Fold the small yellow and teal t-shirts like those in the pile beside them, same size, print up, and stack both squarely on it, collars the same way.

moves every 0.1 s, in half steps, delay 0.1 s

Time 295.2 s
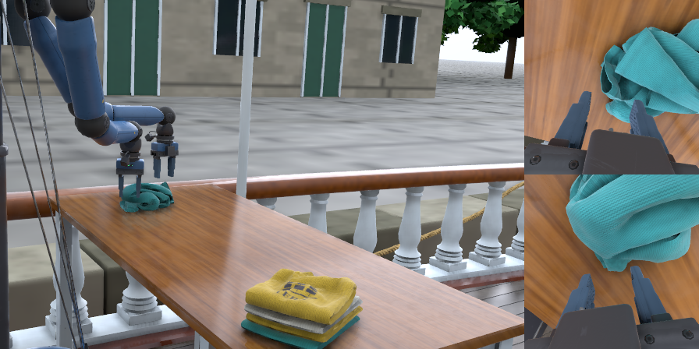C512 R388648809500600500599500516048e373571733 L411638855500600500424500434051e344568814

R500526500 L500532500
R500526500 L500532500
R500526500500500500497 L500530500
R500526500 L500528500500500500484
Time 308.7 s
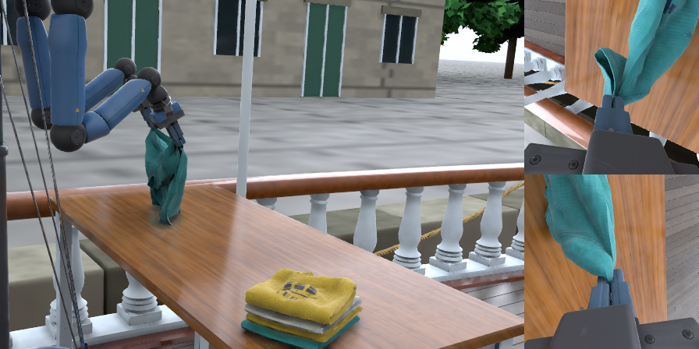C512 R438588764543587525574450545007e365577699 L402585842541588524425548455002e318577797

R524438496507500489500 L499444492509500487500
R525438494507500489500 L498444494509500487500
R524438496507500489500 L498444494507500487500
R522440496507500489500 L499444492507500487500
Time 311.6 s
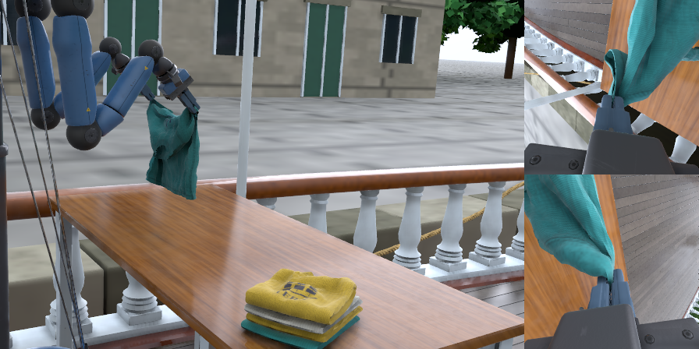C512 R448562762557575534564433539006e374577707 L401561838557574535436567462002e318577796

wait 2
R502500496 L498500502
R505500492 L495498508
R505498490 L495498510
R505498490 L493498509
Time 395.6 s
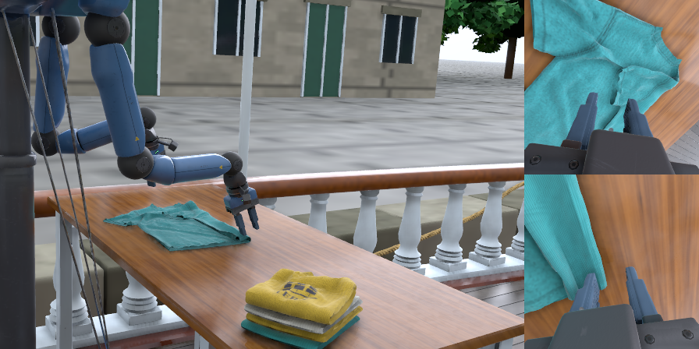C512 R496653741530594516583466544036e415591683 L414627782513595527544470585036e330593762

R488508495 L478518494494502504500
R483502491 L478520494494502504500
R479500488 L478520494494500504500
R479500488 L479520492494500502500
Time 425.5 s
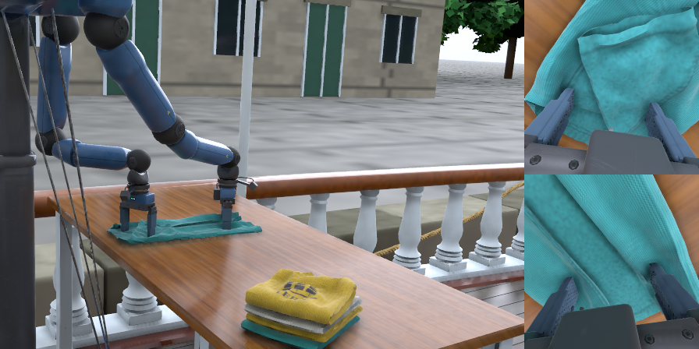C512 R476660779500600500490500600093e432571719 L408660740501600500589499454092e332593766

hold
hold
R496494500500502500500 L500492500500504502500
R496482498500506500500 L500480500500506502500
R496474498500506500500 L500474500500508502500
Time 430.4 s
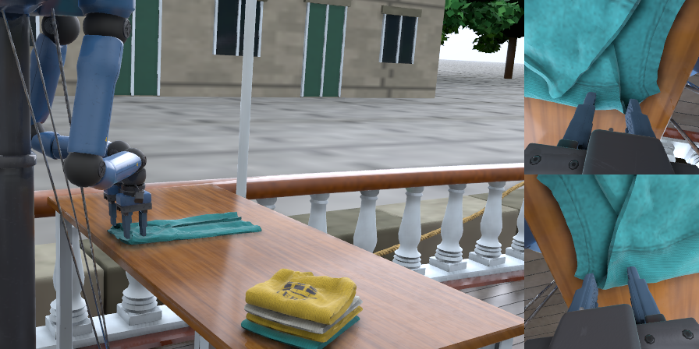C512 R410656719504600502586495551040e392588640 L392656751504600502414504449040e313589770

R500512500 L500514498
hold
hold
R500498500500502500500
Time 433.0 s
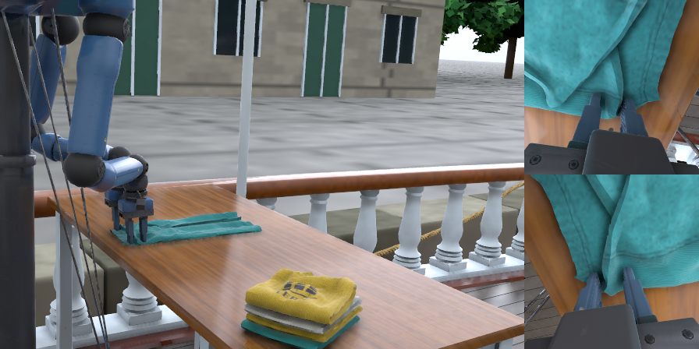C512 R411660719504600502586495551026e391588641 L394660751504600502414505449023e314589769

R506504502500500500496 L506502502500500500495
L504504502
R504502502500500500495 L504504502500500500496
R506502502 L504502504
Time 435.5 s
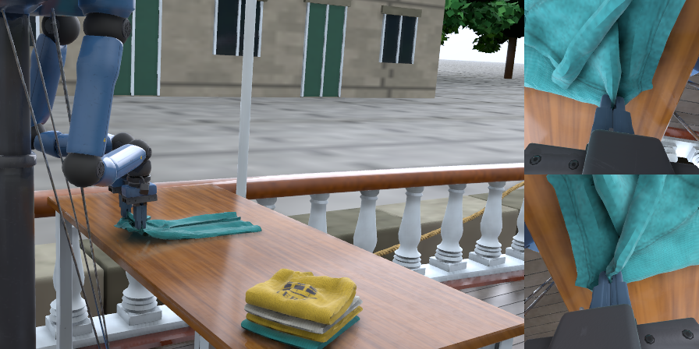C512 R413648721505600502586495551004e390589642 L396648753505600502414505449004e315589768

R500452498 L498452500
R500450498502500496500 L500450500502500498500
R500450500 L500450500502500498500
R500450500502500498500 L500450500502500496500
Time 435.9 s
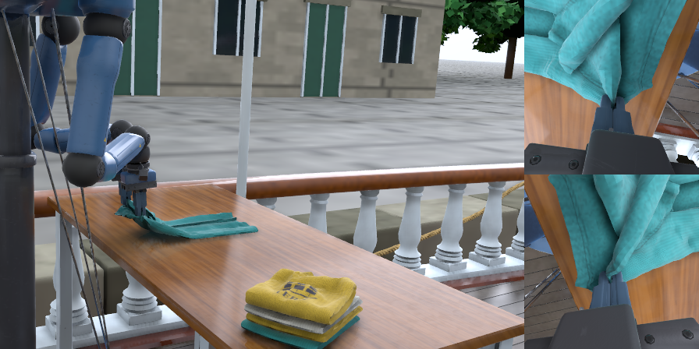C512 R413637720507600504586492551004e391588641 L396637753506600504414507449004e315589769

R500450500502500496500 L500450500
R500450500 L500450500500500498500
R500452502500500496500 L500452500502500496500
R502460502502500494500 L502460502504500494500
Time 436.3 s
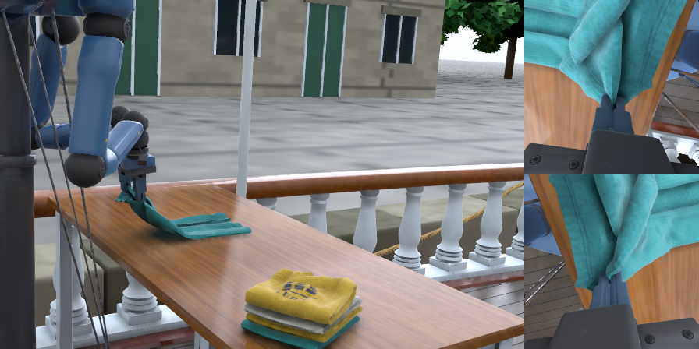C512 R413626720509599505586490551004e391589642 L396626753509600505414510450004e316590769

R504470504505500492500 L506470502505500492500
R506474502505500492500 L506474502505500492500
R506474502507500491500 L506474502505500490500
R506474504507500491500 L506474502505500490500
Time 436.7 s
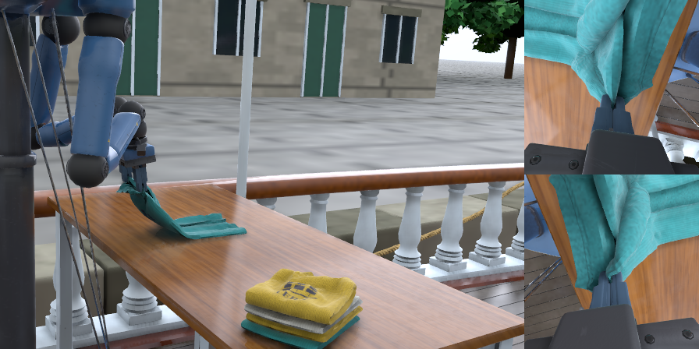C512 R414619721514599508585483550003e393589642 L397619753514599508415517450004e316590770

R506476502505500490500 L504476502507500493500
R502484502 L502484502504500494500
hold
hold
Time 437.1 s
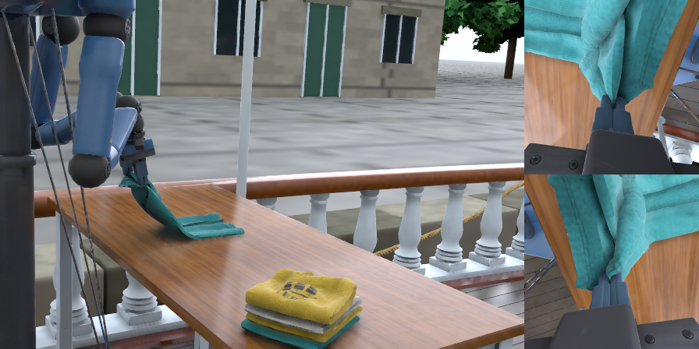C512 R414615722519597511584478550003e394589642 L397615754520597511416523451004e317590771

hold
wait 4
R517496507502500496500 L517496507502500498500
R535494515502500494500 L533492515502500496500
R543492519502500494500 L541490519502498494500
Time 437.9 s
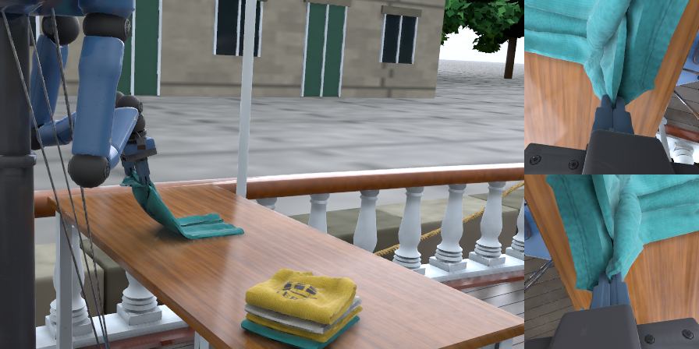C512 R417615723521597512583476550003e394589643 L400615755520597512416524451004e317590770

R543490519504500494500 L541490519504498494500
R541490519504500494500 L539490519504500494500
R541492519502500494500 L539492519504500494500
R544494522 L542496521502500498500
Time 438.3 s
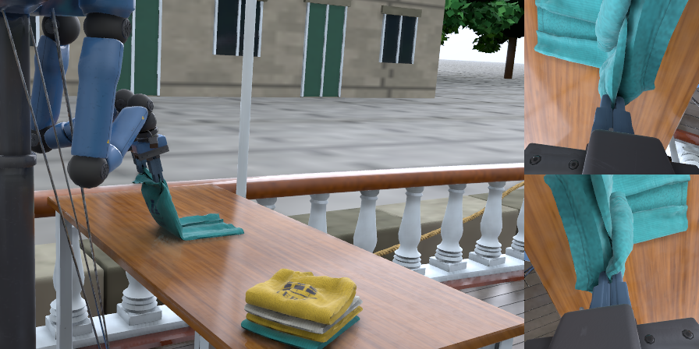C512 R426613727524596515582472549003e391591648 L409613759524596514418528451004e324592767

R548498524500502500500 L546498524
R550500526500502502500 L550498526498500502500
R552500528498500502500 L550498526498500502500
R552498528498500502500 L550500526500500502500
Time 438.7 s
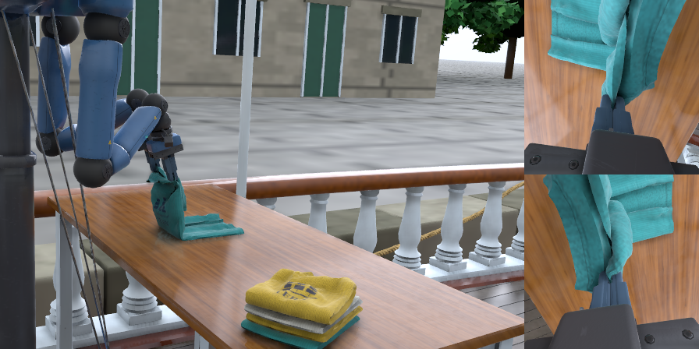C512 R437613732524596514583472549003e392593658 L419612764523596514417527451004e333593763

R548498526498500502500 L548500526500500502500
R546502524498500504500 L544502524498500504500
R544506524498500506500 L542504523496500506500
R544506524498500506500 L542506523498500506500
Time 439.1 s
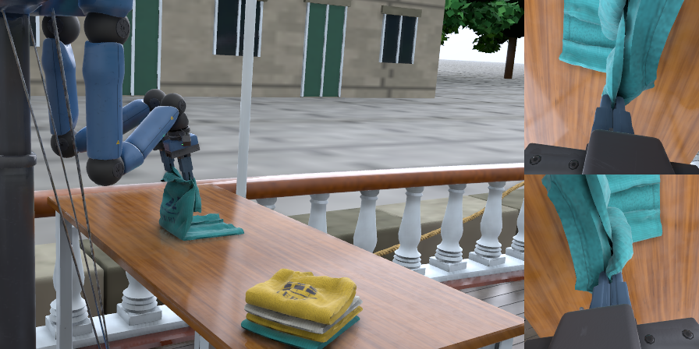C512 R448613738521597512584476549003e397593670 L429613770520597512416524450004e345593762

R544506524496500506500 L542508523498500506500
R542506523496500506500 L542508523496500506500
R538506521498500506500 L538506521496500504500
R523502514 L523502512498500502500
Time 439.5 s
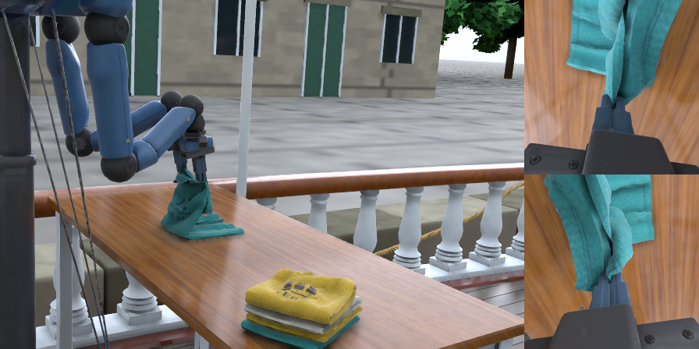C512 R457615744516598509585482550003e404593680 L439615775515598509416518450004e357592764

R508500505
hold
hold
hold
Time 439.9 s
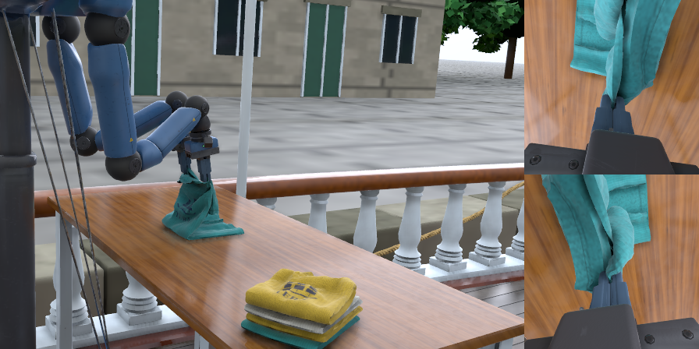C512 R459615745515598509585482550003e407592682 L441615776515599508415517450004e360592764

hold
hold
L502502500
hold
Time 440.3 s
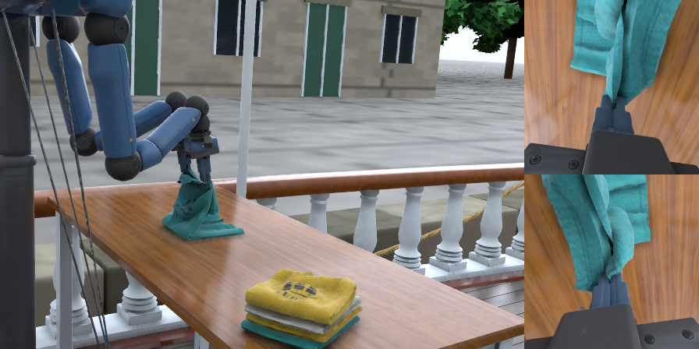C512 R459615745515598509585482550003e407592682 L441615776515599508415517449004e360592764

hold
hold
hold
R500508500e500510502 L500510500e502510500
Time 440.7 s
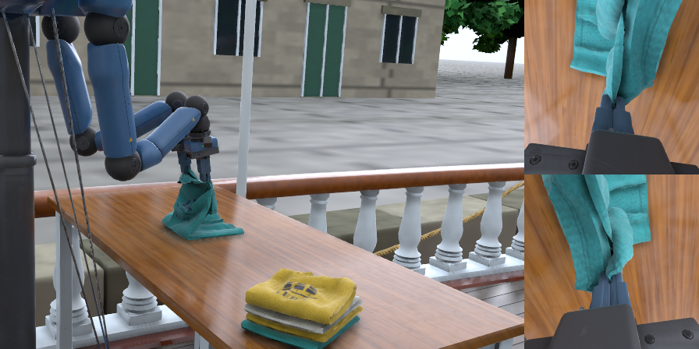C512 R459615745515598509585482550003e407592682 L441615776515598509415517449004e360592764

R500526500e500526502 L500526500e502526500
R500540500e500538500 L500540500e500538500
R500546500e498542498 L500546500e498542500
R500546500e498542498 L500546500e498542500
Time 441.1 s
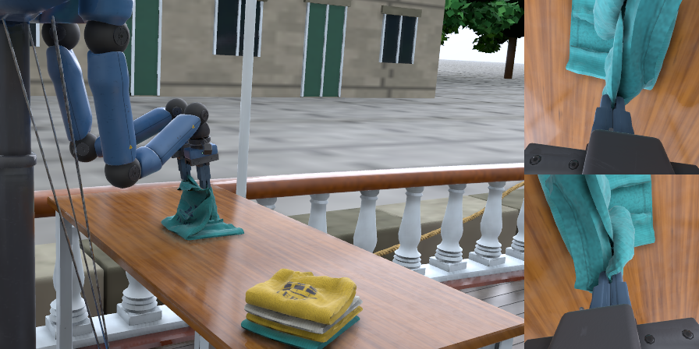C512 R459622745515598509585482550003e407597682 L441622776515599509415517449004e360596764

R500538500e502540502 L500536500e502540500
R500522500e504532504 L498522500e504532500
hold
hold
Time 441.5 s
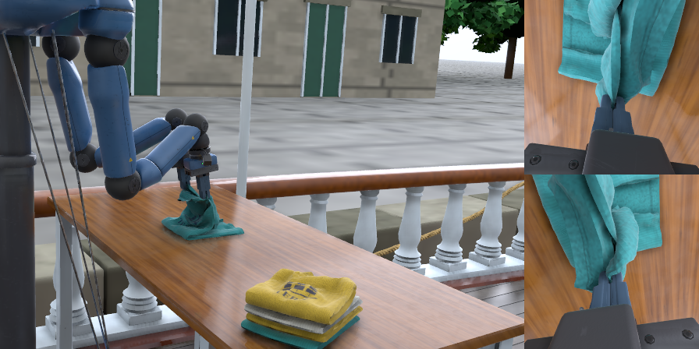C512 R459629745515598509585482550003e407606682 L441629776515599509415517449004e360605764

hold
hold
L500500500
hold
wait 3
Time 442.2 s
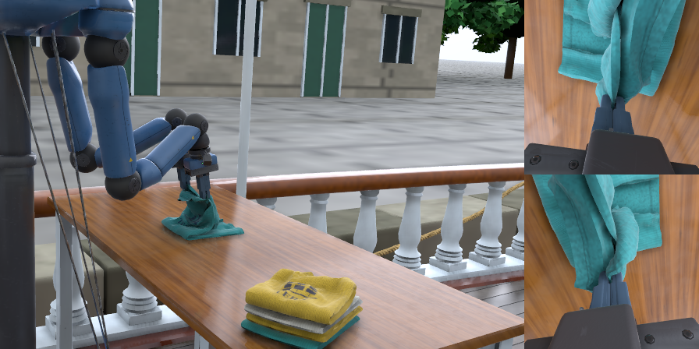C512 R459628745515598509585482550003e407606682 L441629776515599509415517449004e360605764

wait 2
R513508507496500506500 L513508509498500506500
R527518516493500509500 L529516516495500510500
R534522521493500511500 L536520521493500511500
R536522521493500511500 L534520521493500511500
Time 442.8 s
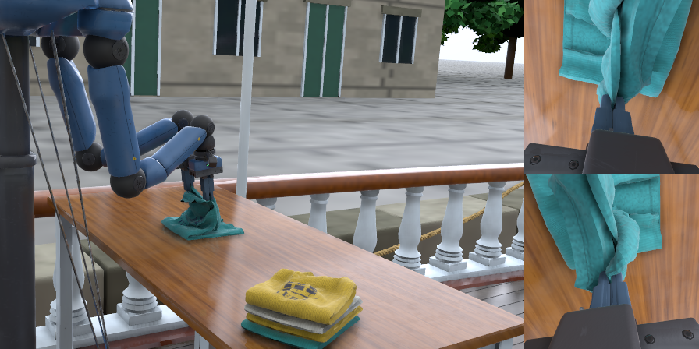C512 R463631747510599506585488551003e410605686 L445631778510599506415512449004e365604765

R535520519493500511500 L532518521493500511500
R531518518493500511500 L531518518493500511500
R525522516491500513500 L527522516493500513500
R523526514491500517500 L523528514491500515500
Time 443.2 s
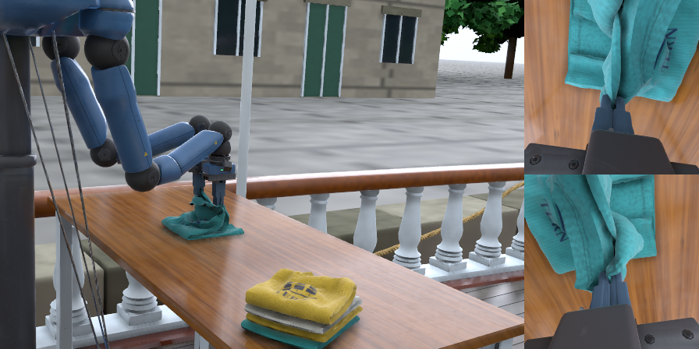C512 R470636751501600500586499551003e418602694 L452636783500600500414500449004e375601768

R523528514491500517500 L523528512489500517500
R523528514489500517500 L523528514490500519500
R521528512489500517500 L521528514491500517500
R519528512491500517500 L519528512489500517500
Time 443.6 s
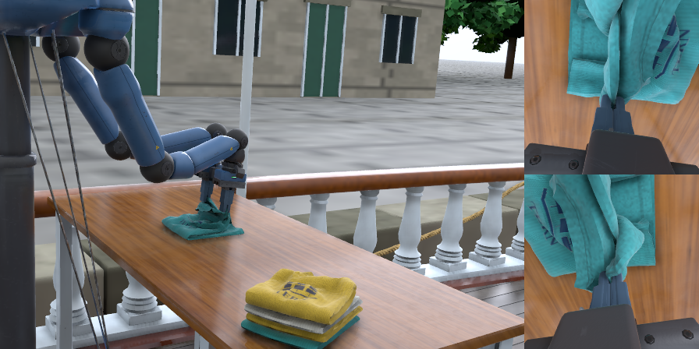C512 R475642754487599491585516550003e427597701 L457642786486599493415484449004e386595772

R515526509491500515500 L517526509491500515500
R513524507491500515500 L513524507491500513500
R511524507493500513500 L509524507491500513500
R509524507493500513500 L509524507493500513500
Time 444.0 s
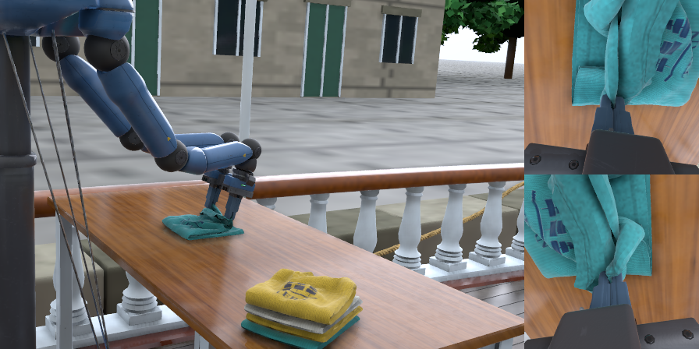C512 R479648756475595484582530549003e436589709 L461648788475596485418471451004e397587776

R510522505493500513500 L509522507493500513500
R510520505493500511500 L510520505493500511500
R506516502493500507500 L506514502495500508500
R502506502 L500506502498500504500
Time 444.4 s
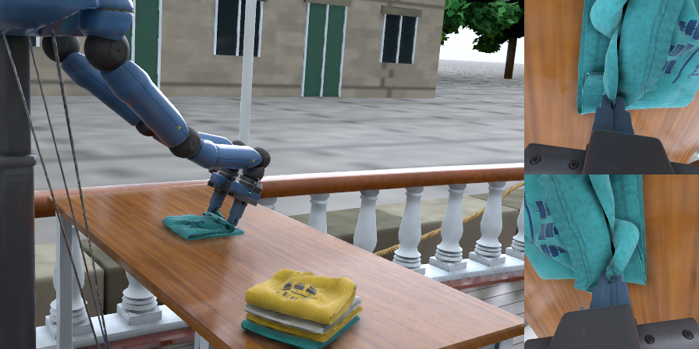C512 R481653758466592479579540547003e444580715 L463653789466592480421460453004e409575781

hold
hold
hold
hold
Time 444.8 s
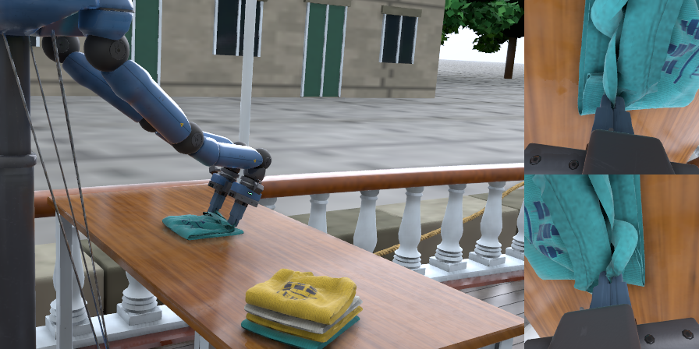C512 R481654758465591479579541547003e446577717 L463654789465591479422459453004e411572782

hold
hold
hold
hold
hold
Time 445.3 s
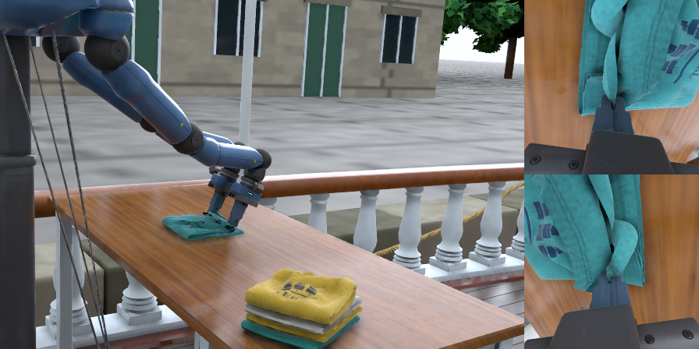C512 R481654758465591479579541547003e446577717 L463654789465591479422459453004e411572782

hold
R502500500502500500510 L502500500500500500510
R504500500502500500523 L504500500500500498522
R504498500 L504500500
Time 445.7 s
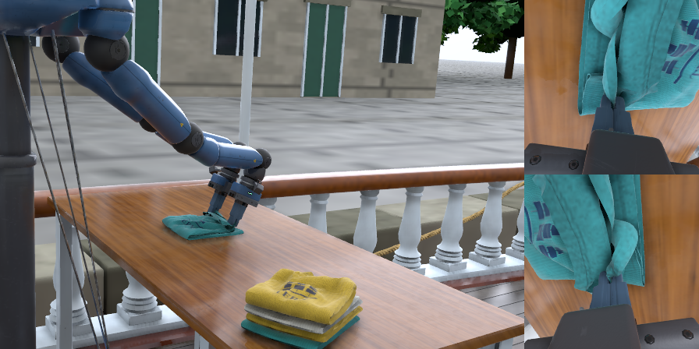C512 R481654758465591479579540547003e446578717 L463654789465591479422459453004e411571782

R502498502502500498500 L502500500502500498500
R504500504502500496500 L504498502
R506502504502500496500 L506502502502500496500
R513502507505500492500 L513500509505500490500
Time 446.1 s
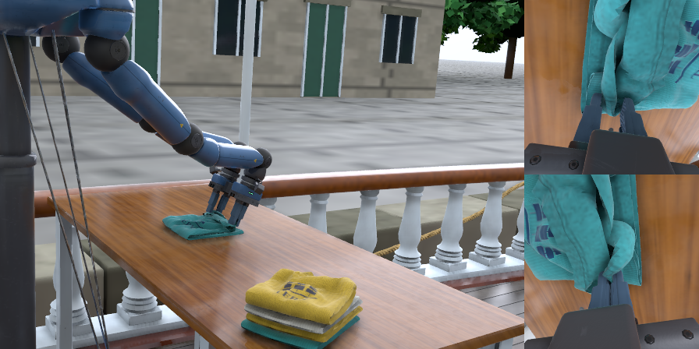C512 R482654758467592480579539547012e446578717 L464654790466592480421461453026e411572781

R521502512507500489500 L519502512507500489500
R523500514507500487500 L523502514507500487500
R523500514509500487500 L525502514509500487500
R523502514509500487500 L525502516509500487500
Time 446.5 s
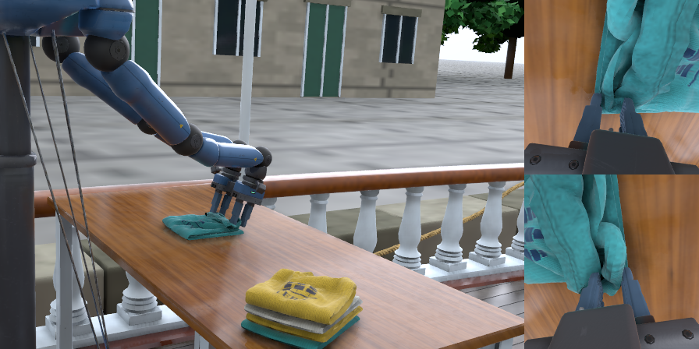C512 R486654761474595484582531549026e446579716 L468654792474595484418470451026e409574781

R525502514507500487500 L525500514507500487500
R525502516507500487500 L523502514507500487500
R525500516509500487500 L525502514509500487500
R523500514509500487500 L525500514509500487500
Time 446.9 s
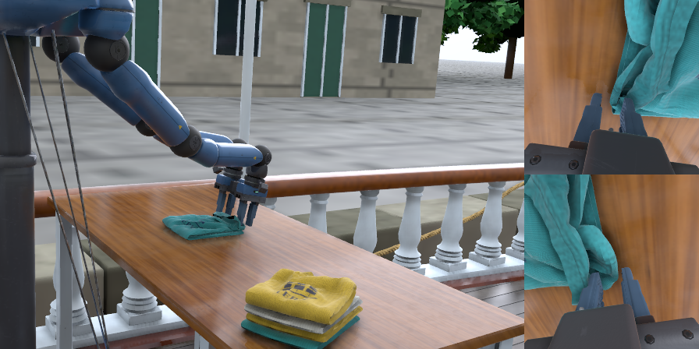C512 R492655764483598490584519550026e445579716 L473655795484598490416481450026e408575781

R521500512507500487510 L521498514507500487510
R513488507505500488500 L511488507505500488500
R504474502505500492520 L504476502505500492520
R498468500505500492500 L498468500504500494500
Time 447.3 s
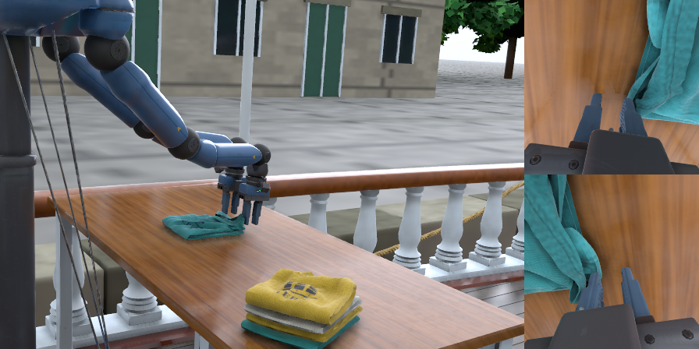C512 R496654766493600496586508551026e443581714 L478654798493600496414492449026e406578780

R496470498505502492530 L498468498505500492530
R498470498504500494500 L498470498505500492500
R498470498502500494500 L498472500504500494500
R500482500 L500482500
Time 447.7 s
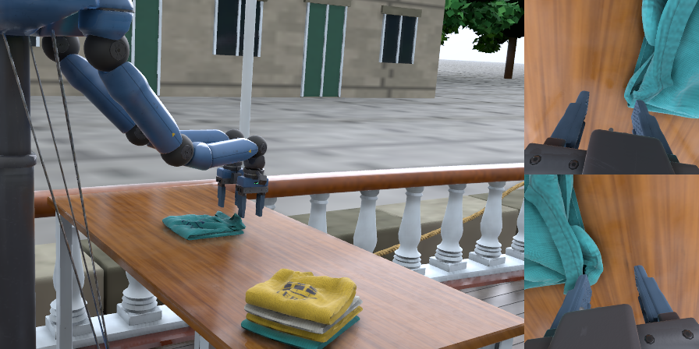C512 R496647766498600499586502551056e440586711 L477647798499600499414498449056e401583778

hold
R500500500
L500500500
hold
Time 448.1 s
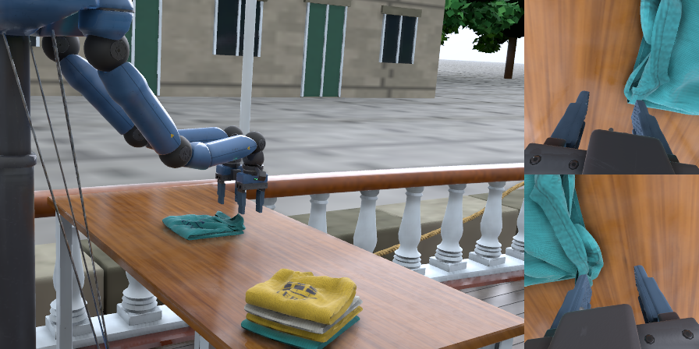C512 R496645766500600500586500551056e439587711 L477645798500600500414500449056e400584777

hold
hold
hold
hold
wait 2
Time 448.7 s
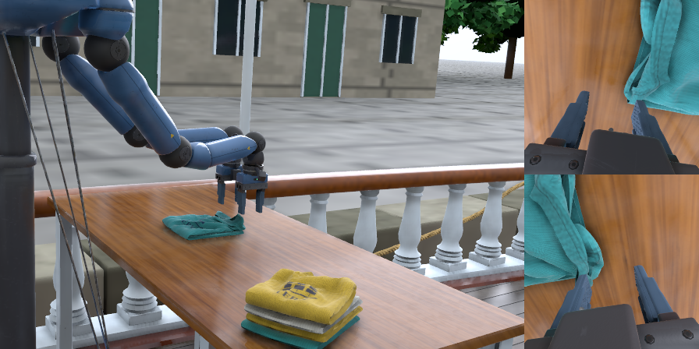C512 R496645766500600500586500551056e439587711 L477645798500600500414500449056e400584778

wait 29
R498484500502500500495 L498486498500500498496
R496470500502500498490 L496472496500500498491
R496466500 L494466494
R492470497502500498484 L493470491500500498484
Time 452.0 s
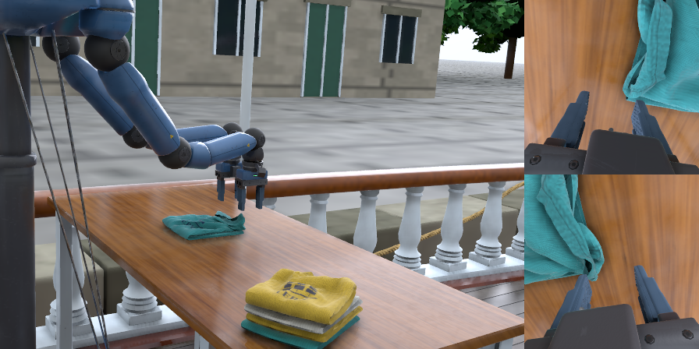C512 R495641766501600501586499551055e438587710 L477641797501600500414501449056e399585777

R481480490502500496500 L481484484502500496500
R467494483502500494493 L470496476502500494493
R461500481504500494500 L466500471504500494500
R462500479504500494493 L464500471504500494494
